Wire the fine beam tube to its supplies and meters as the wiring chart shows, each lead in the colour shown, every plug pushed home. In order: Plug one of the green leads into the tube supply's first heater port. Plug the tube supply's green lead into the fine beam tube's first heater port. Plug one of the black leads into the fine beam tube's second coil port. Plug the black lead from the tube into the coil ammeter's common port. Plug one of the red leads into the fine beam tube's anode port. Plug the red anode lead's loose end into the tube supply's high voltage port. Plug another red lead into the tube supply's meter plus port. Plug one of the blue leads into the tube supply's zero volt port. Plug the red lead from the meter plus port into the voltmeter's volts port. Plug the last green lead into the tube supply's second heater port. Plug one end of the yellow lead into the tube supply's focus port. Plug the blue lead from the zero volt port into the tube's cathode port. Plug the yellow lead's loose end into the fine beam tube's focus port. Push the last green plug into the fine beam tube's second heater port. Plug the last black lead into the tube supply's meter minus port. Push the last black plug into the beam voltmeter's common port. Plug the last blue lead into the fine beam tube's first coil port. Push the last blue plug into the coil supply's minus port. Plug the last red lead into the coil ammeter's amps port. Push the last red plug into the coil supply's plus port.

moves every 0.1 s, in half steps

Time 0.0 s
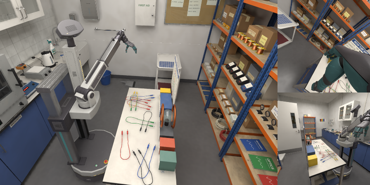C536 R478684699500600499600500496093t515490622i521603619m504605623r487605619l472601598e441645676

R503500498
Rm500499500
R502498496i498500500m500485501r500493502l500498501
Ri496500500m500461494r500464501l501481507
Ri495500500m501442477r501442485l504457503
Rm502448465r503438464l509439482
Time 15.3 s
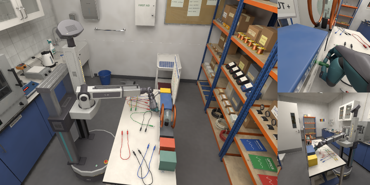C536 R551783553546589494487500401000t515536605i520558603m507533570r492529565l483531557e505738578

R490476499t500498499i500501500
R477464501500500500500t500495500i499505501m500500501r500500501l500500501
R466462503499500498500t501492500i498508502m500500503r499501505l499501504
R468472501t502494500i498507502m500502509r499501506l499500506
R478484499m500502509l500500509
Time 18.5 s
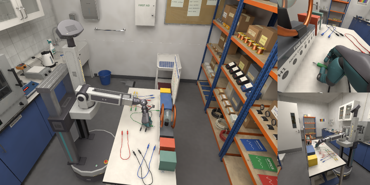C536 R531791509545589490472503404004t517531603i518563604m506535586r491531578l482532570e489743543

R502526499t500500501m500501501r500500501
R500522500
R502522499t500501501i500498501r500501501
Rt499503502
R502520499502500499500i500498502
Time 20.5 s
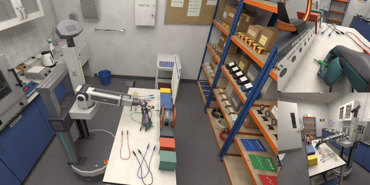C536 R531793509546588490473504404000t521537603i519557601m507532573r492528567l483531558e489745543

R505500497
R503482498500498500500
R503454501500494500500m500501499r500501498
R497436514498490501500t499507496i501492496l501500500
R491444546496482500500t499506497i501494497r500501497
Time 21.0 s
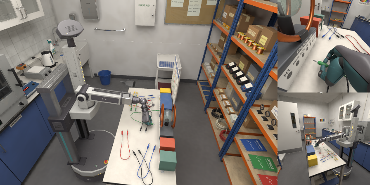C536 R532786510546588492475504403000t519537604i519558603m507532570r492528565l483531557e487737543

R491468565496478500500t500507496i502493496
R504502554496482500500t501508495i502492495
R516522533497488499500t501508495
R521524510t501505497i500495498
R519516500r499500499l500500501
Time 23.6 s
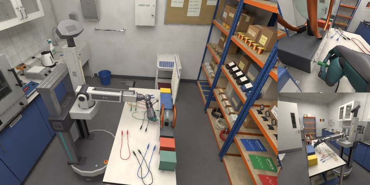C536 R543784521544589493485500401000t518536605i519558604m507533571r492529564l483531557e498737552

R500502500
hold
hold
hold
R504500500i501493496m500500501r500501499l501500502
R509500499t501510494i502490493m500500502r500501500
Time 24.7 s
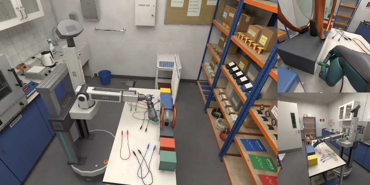C536 R547784521544589493485500401000t516537604i519556602m507533571r492529565l483531557e501738552

R522504498t505523483i504482486m500500499
R521504499t507525481i505480484
hold
Rt506524482
Rt506524481
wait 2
R506506498t503513492i502489493r500500499
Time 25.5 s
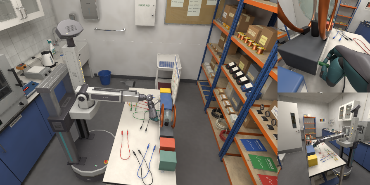C536 R548784521545589493485500401000t515538604i519556602m507533570r492529565l483531557e503738552

R500506500t500499500i500499500r500500501l500500501
R500506500i500501500r499500500l499500500
R500502500r500500499l500500499
R496490500t500499499i500501500r500500499l501500500
R490476499t500499499l501500500
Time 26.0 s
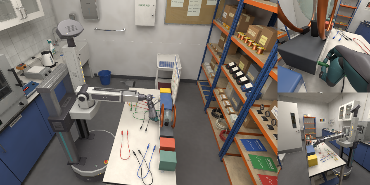C536 R547783521545589493485500401000t515536605i519558602m507533570r492529565l483531556e501737552

R477466501t500495500i499504501m500500501r500500501l500500501
R466464503501502497500t501492500i498508502m500501508r500500505l500499505
R469472503i498508502m500502509r500499506l500500509
R479484501499500498500t502496500m500502511r499501509l500500506
R490492499m500502506l500501504
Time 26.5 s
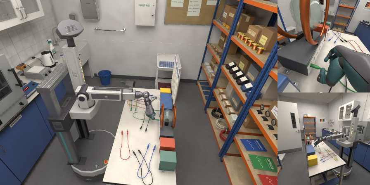C536 R540775522546589493484500401008t516528604i518567604m507534579r492529572l483530563e494731553

Rt501500500i500501501r499502505l500500502
Rm500501503r500502504l500502507
Rm499501503
hold
Rm500501503
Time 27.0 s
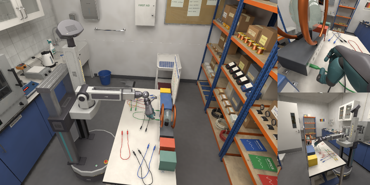C536 R540775522546589493484500401009t517528604i518568605m506536585r492532579l482532570e493730553

hold
Rl500500501
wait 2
R502498499 B500502500
B499509500
R500500500 B498520500
B497530500
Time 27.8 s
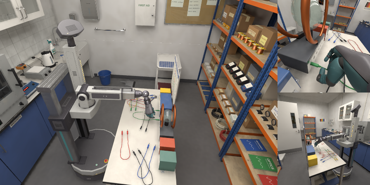C536 R539774525546589493484500401010t517528604i518568605m507536586r492532579l482532570e493730557

B496538500
B496545500
B495551500
B495556500
B495559500
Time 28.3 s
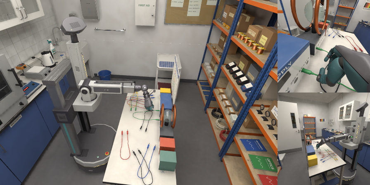C536 R538774552546589493484500401010t517528604i518568605m507536586r492532579l482532570e492730583

B494559500
B494557500
R501500497 B495554500
B495549500
B496543500
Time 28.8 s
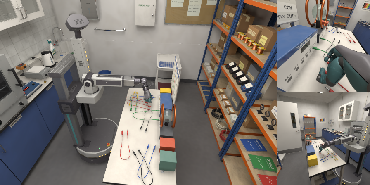C536 R536774583546589492484500401010t517528604i518568605m507536586r492532579l482532570e490730613

B497535500
B498525500
B498515500
hold
hold
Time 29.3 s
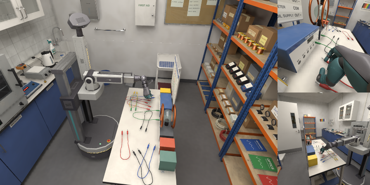C536 R536774594546589492484500401010t517528604i518568605m507536586r492532579l482532570e489730625

hold
hold
hold
hold
R497500481500508500500
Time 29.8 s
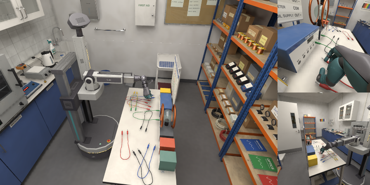C536 R536774594546589493484500401010t517528604i518568605m507536586r492532579l482532570e489730625

R493500459501516502500
R488502432501528502500
R484502408501540502500
R482502393501546502500
R479502385500550504500
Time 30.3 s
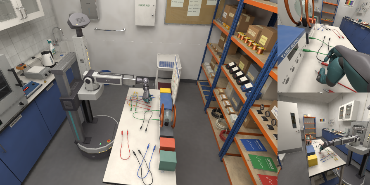C536 R532775574541589481456501410009t517528604i518568605m507536586r492532579l482532570e496730612

R480502382500552504500
R480502382501550502500
R479502381501550502500
R479502381502552503500
R480502382502552503500
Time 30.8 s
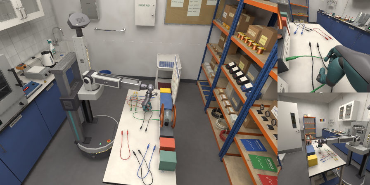C536 R525775541526591466419501441009t517528604i518568605m507536586r492532579l482532570e509730584

R481502384501550502500
R481506384501546502500
R482510389501540502500
R484518404501526502500
R486522421499514503500
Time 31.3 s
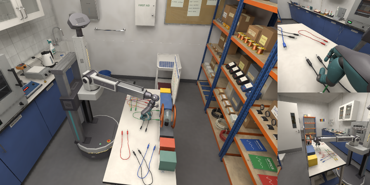C536 R519778511510592461403501476009t517528604i518568605m507536586r492532579l482532570e518731551

R489520445498506501500
R493514467
R498506485
hold
hold
R501500502
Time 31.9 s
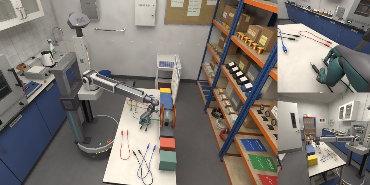C536 R517781502509591460402500478009t517528604i518568605m507536586r492532579l482532570e518735543

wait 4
R501500502
hold
hold
hold
R504512491498500497500t500501500i500499500
R509524480495502496500
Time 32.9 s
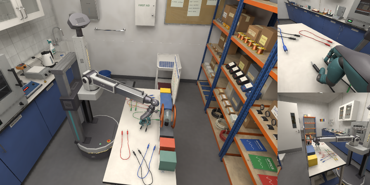C536 R518783501510591459402501478009t517528604i518567605m507536586r492532579l482532570e518735543

R512534474492504495500
R512540474491502494500
R508538483
R504532495499500498500
R502524499
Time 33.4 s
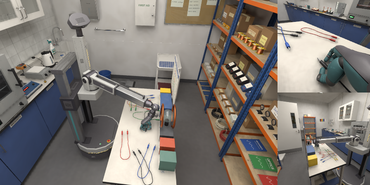C536 R520792496512588455402503480008t517529604i518566604m507536586r492532579l482532570e519745540

R501520502
R503520501t500501500i499500501
Rt500504500i500497501
hold
Rt499504501
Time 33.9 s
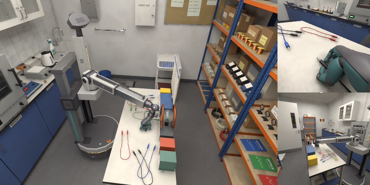C536 R520793496512588455402503480003t519531603i519561602m507536586r492532579l482532570e519746540

R503516501500500500500t499504501i500498502
R502514499i499498502
Rt498504501i500498502
Rt498501500i499500501
Rt498505498i500497499m500499497r500499496l501500498
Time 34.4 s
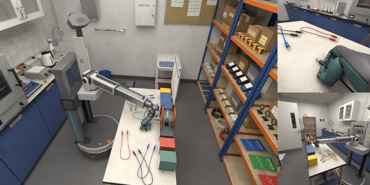C536 R520793496513588455402504480000t520533603i519558602m507536586r492532579l482532570e519746540

Rt499509496i501493497m500498496l501499496
Rt499509496m500498496r500499496
Rt500510497i502491496m500498496r500499496l501499496
Rm500498496r500499496l502499496
Rm500499496r500499496
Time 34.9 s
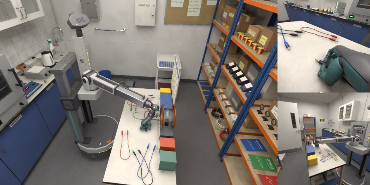C536 R520793496512588455402503480000t520537602i521558602m507533580r492530573l483531564e519746540

Rt499508497m500499496r500499496l501500496
Rm500499496r500499496l501499496
Rm500499496r500499496l500500497
Ri500490495m500499496r500499496l500500497
hold
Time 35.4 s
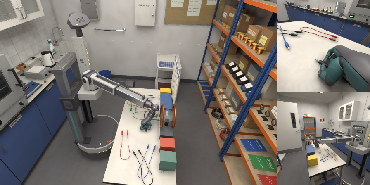C536 R520793496512588454402504480000t520537602i520558602m507532574r492529568l484530559e519746540

R503506498m500500497r500500496
R503492498
R502472499500490500500t500507497i502491496m500500497r500500496l500501499
R499450498500470500500t501505497i502491495
R500446493500454500500t500502499i500494497m500500498r500500497
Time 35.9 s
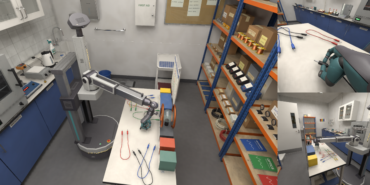C536 R520787496517588457405504470000t518537603i521558604m507532571r492528565l483531556e516740541

R502458480498444501500t501501499i499495497
R504472469498440501500t501503498i500494496
R505484459498438501500t501504497i501493496
R506490454497436499500t500505496i501492495
R508492452497436499500t500506496i501491495
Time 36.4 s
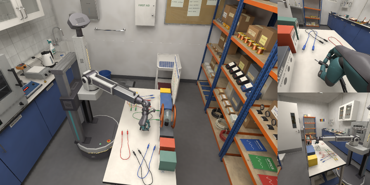C536 R522779486538589474441502420000t519537604i519557603m507532570r492529564l483531556e498734539

R508492452496438500500t501507496i502491494
R507492451496438500500i502492496
R510500456497442499500
R517514463499454498500
R523524473499470498500t500511494i500491494
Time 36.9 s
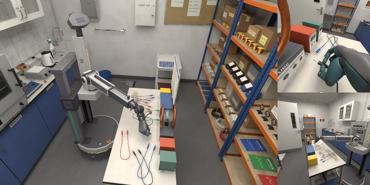C536 R526780476546589494487500401000t519536605i521556603m507532570r492529564l483531556e485735524

R526526486499486498500
R520518494
R512508500t501508495i500494496
Rt501506496i499496498
Rm500501501l501500501
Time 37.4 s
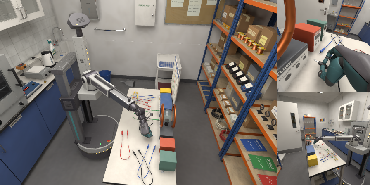C536 R529784474547588495490500400000t519536605i520556603m507532570r492529564l483531556e487738521

Rr500501499l501500502
R500500500
hold
hold
R507500503500496507500
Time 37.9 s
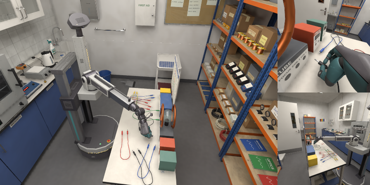C536 R529784474547588495490500400000t519536605i519556603m507533570r492529565l483531557e487738521

R512500504501492513500
R512498504501490513500
R509498504502492511500
R507500503502496506500i500496499m500500501
hold
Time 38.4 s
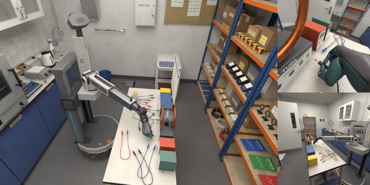C536 R531784475538593499497501400000t519536605i519556603m507533571r492529565l483531557e491736520

hold
R500500500
hold
hold
hold
R489504505501506497500m500500501
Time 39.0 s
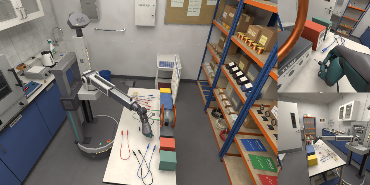C536 R531784475538592499496501400000t519536605i519557604m507533571r492529565l483531557e491736520

R477508508502514492500t500505497i501497498m500500502r499500499l500500502
R469512510502518489500r499500500l500500503
R469514510501518487500m500500503r499500501l500500504
R477518508501514490500r500500501
R486524504t499504497m500500503r500500501l501500503
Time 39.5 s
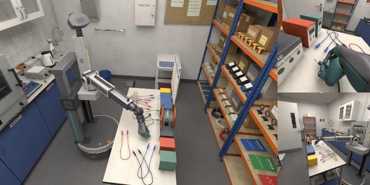C536 R524788477547588495482503402000t519536605i520557604m507533574r492529567l483531560e484740524

R494524502500504500500l501500503
R500518500500502500500m500501502
Rr500501500
Rl500500502
Rm500500501
hold
Rt500503498i500498499r500500499
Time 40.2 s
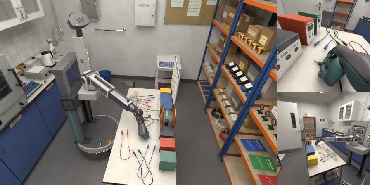C536 R523791477547588494481503402000t519537605i520557604m507533577r492530569l483531562e484744525

R501502502t500501500i500499500r500499500
Rt500499500i500501500m500500499r500499500l501500500
Rr500500499
Rt500498500r500500499
Ri500502501
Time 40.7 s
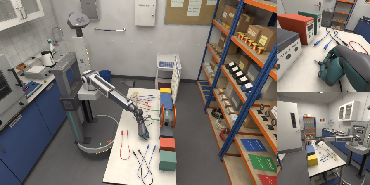C536 R523791478547588494481503402000t519536605i520557604m507533577r492530570l483531562e484744525

R502500499t500496500i499504501
Rt500494500i499508502m500501503r500501503l500500502
Ri499506501m500502506l499501504
Rt499497499m499502508r499502504l499501505
Rm499502507r499501503l500501504
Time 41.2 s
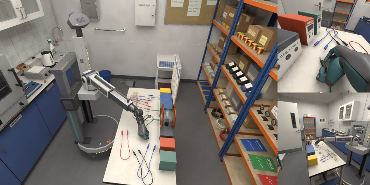C536 R523791477547588494481503402006t519529604i518565605m507535582r492531573l482531565e484744524

R501502502r499501503
R501504502l500501502
R501506502r500500502l500501502
R502508499m500500501l500501502
R502512499i499500500r500500501
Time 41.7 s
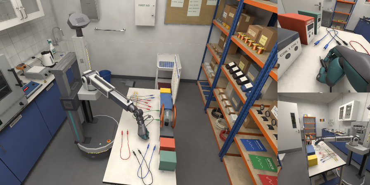C536 R523792477547588494481503402007t518529604i519565605m506536586r491532577l482532568e484745524

R501518502t499501501i499500500r500500501l500500502
R501518502t499500501i499499501l500500502
hold
Rt499504499i500498500m500500499r500499499l501500500
Rt500508497i501494498m500498496r500499496l501499497
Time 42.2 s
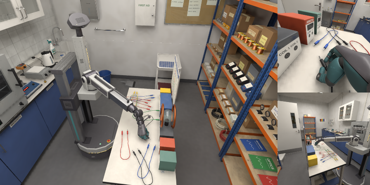C536 R523792477547588494482503402005t519530603i519563603m506536587r491532578l482532570e484745524

R503516501t500511496i502491497l502499496
Ri501493498m500498496r500499496
Rt499509498i501493498m500498496r500499496l502500496
Rt499509498m501498496r500499496l501500496
Rt499509498i501492497m501499496r500499496
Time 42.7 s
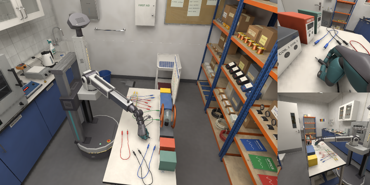C536 R523793477546588494481503402000t519536601i520558601m506533580r491530573l483531564e484746524

Rm500499496r500499496l501499496
R502510499m500499496r500499496l501500496
R502508499m500499496r500499496
Rm500499496r500499496l500500498
R502506499m500500497r500500496l500500498
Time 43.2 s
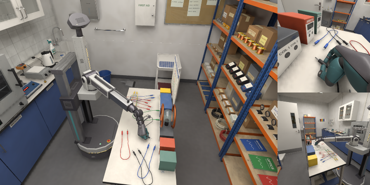C536 R523793478547588494481503402000t519537602i519559602m507531574r492529568l484531558e484745525

hold
Ri502491495m500501498r500500497
hold
Rm500501498r500500497
hold
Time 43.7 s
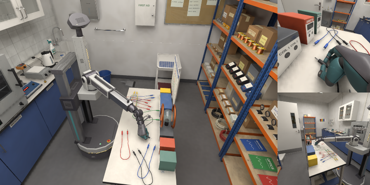C536 R523793478547588494481503402000t519537603i520559602m507532571r492528565l483531556e484745525

hold
R503492498
R503474498
R503448498500496500500i501493497m500500499
R504434495498492501500t501504498i500496499
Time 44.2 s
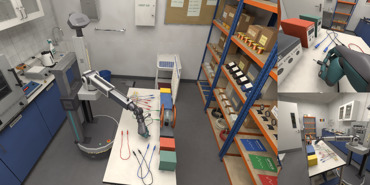C536 R523785477547588495483503401000t518537604i520557602m507533570r492528565l483531556e483740524

R514460489496488500500i500497500
R526496486494488499500
R529514489496492500500i500497499m500500501
R523514495l500500502
R513508499r500501499
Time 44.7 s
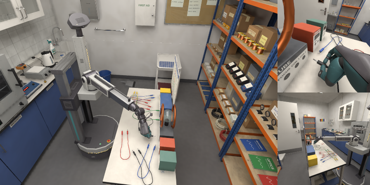C536 R529784474546588495490500400000t519537604i519557603m507532570r492528564l483531556e487738521

R506502501m500500501
hold
hold
hold
R513498501500496504500t500503498i500498499m500500501
R523494502501490509500m500500502l501500502
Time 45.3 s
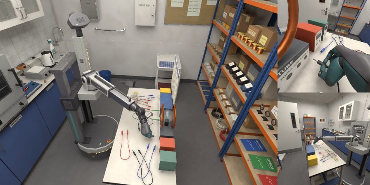C536 R531784475545589497492500400000t518537604i519557603m507532571r492529565l483531557e488738521

R527492502502488511500m500500503r500500501l501500503
R529494501501490509500t500502498l501500504
R524498501502494506500i500499499m500501503r499500501
R519500500r499500501l500500503
R513500499m500501502
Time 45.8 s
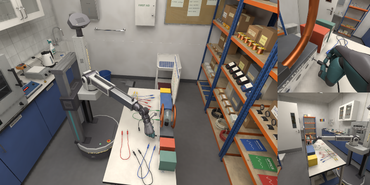C536 R537783475540592500499501400000t518537604i519558603m507533575r492529568l483531560e495736518

R512500500m500500502l501500503
Rr500501500
hold
hold
R504500500m500501501r500500499
R509500499
